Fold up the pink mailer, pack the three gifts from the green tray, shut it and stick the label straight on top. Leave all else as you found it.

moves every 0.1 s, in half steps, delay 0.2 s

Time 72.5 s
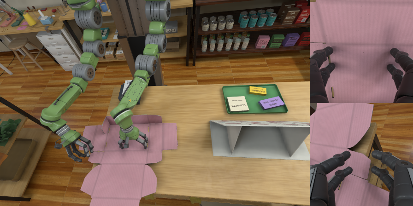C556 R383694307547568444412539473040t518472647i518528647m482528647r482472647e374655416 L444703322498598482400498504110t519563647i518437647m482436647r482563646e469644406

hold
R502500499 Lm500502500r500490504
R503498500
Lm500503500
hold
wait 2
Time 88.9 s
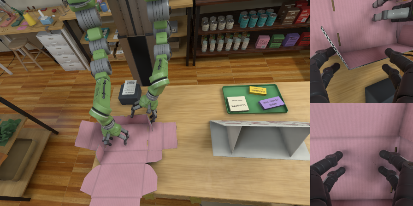C556 R421703327500598482400500501070t518457646i518543646m482543646r482457646e404648412 L452690358454586477411456512094t518553647i518443646m482447647r482553647e487659445

L445494487520500493500i500507501
L444492483519500496500i500508500
L445492484518500497500i500508500m500502500
Rr500494502 L463496489512500499500
Lm500502500
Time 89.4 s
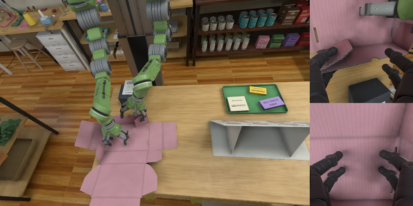C556 R421703327500598482400500501070t518457646i518543646m482543646r482457646e404648412 L439688357459591491409460505089t518553647i518448647m482446647r482553647e481651434

hold
L501504494i500501500
Rm500497502 L502502482
L504500471i500499500m500501500
L504498463
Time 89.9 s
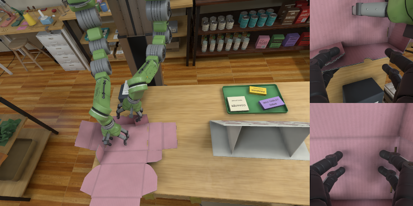C556 R421703327500598482400500501070t518457646i518543646m482543646r482457646e404648412 L437688356459591492409459504087t518553647i518450646m482447647r482553647e480650432

L505498465i500498500
L504500475i500498500
L504498488i500498500m500499500
Rm500498502 L516482501498502501500i500498500
L534462513498502504500t500497500i500502500m500502500r500498500
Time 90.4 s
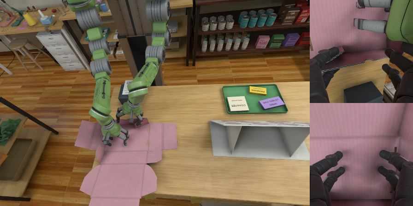C556 R421702327500598482400500501070t518457646i518543646m482542646r482456647e404648412 L438687351459591493409459503089t518553647i518448647m482448647r482553647e480648427

L548446510498502504500t500492500i500509500m500508500r500493500
Rr500496502 L557442494498502504500t500488500i500512500m500512500r500489500
L565464453483502504500i500512500m500512500r500488500
L569494413465502505500t500494500i500512500m500512500r500488500
Rm500499502 L569510393455502505500t500496500i500512500m500512500r500488500
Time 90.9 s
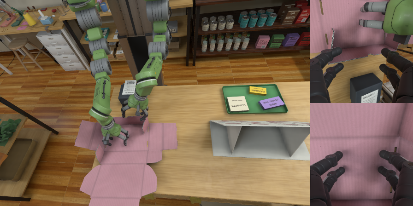C556 R421702327500598482400500501070t518457646i518543646m482543646r482457647e404648412 L451675349455589487411456507068t518542647i518458647m482459647r482544647e485644429

L572514389453502506500t500496500i500511500m500510500r500488500
L573514388452502504500t500491500i500505500m500505500r500495500
L573516391452502504500t500489500i500504500m500504500r500495500
L561534406463500504500t500492498i500511497m500512497r500489497
L548556422477498502500t500498500i500502500m500502500r500498500
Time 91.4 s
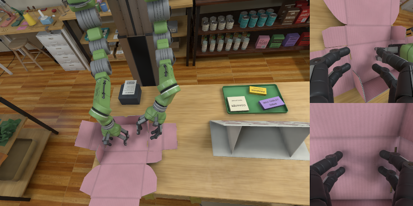C556 R421702327500598482400500501070t518457646i518543646m482543646r482457647e404648412 L469677320450574455413458528046t518532647i518470647m482470647r482531647e494652421

L536576436488498501500t500499500r500500501
L529582448r500503501
L519560467
L507528485i500499500
Lm500499500e500532503
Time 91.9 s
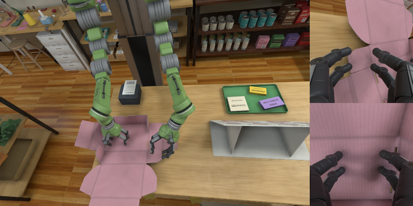C556 R421702327500598482400500501070t518457646i518543646m482543646r482457647e404648412 L479692305449568448414460532040t518528647i518473647m482473647r482527647e498655413

Le498528504
hold
hold
hold
hold
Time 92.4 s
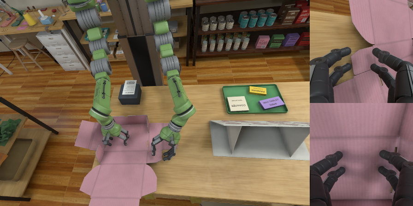C556 R421702327500598482400500501070t518457646i518543646m482543646r482457646e404648412 L479693305449568447414460531040t518528647i518472647m482472647r482528647e498658413

Rr500495501
L499504496
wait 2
Rm500499503r500495502 L496516491
L494528485500502500500
L493532480
L495530482
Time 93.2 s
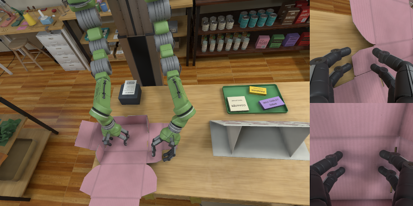C556 R421702327499598482400500502070t518457646i518543646m482543647r482457646e405648412 L479695304449568448414460532040t518528647i518472647m482472647r482528647e498658412

L491520487
Rm500499502 L485510493
L483504497
L483502500t500497500i500503500m500503500r500497500
L487490502t500495500i500505500m500501500r500495500
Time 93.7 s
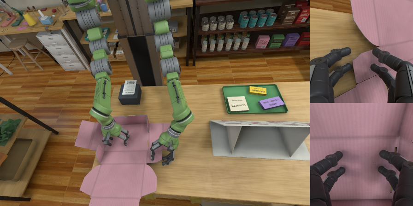C556 R421702327499598482400500502070t518457646i518543646m482543647r482457646e405648412 L476699302449568448414460532040t518528647i518472647m482472647r482528647e497657410

L489474505t500495500m500501500
L484458509t500495500i500505500m500499500r500495500e495500511
L475450510t500497499i500505499m500507499r500495499e491500511
Rr500494502 L462452509t500490497i500515495m500519495r500485495e486498507
L454458508t500484493i500524489m500530489r500476489
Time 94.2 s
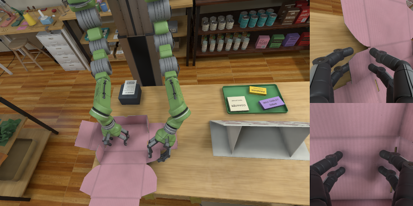C556 R421702327499598482400500502070t518457646i518543646m482543647r482457646e405648412 L472691304449568447414460532027t518521646i518479646m482472647r482521646e496658413

L446472506
Rm500499501 L441486502t500507503i500489504m500493503r500511504
L438500495i500483508m500486506r500517507
L438512487500502500500m500485506r500517506
L443530484m500490504r500507503
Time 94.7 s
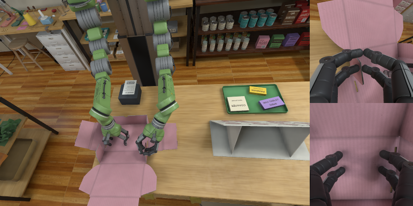C556 R421702327500598482400500501070t518457646i518543646m482543646r482457646e405648412 L458684306449568447414461532015t518517645i518486644m482484645r482515645e490657414

L449538479r500501500
L460546481r500498499
L470546485m500500499r500498499
Rm500499502 L480544489m500501499
L487538492m500503499r500499500
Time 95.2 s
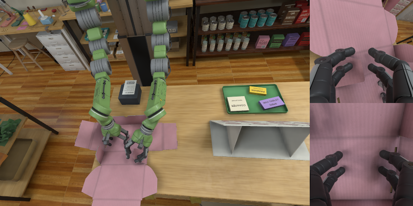C556 R421703327500598482400500501070t518457646i518543646m482543646r482457646e404648412 L446694302449568448414461533024t518520647i518480647m482474648r482521646e484657411

L491526494
Lm500503500
Lm500502500
Rm500499503 Lm500502500
Lm500502500
L502504499m500502500
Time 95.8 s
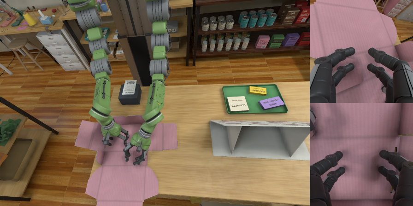C556 R421703327500598482400500501070t518457646i518543646m482543646r482457646e404648412 L444697302449568448414461533024t518520647i518480647m482478647r482521646e483658410

L510480500
L522454500t500503500i500497500m500498500r500503500
Rm500500502 L538446495t500508500i500492500m500491500r500507500
L551458493t500507500r500507500
L559464486m500494500
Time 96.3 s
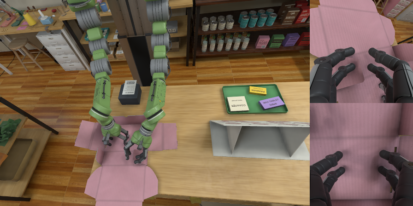C556 R421702327500598482400500501070t518457646i518543646m482543647r482457647e405648412 L450688302449568448414461533034t518525647i518476647m482476647r482524647e486656411

L555468481
L534482486
L513496494
Rm500500502
hold
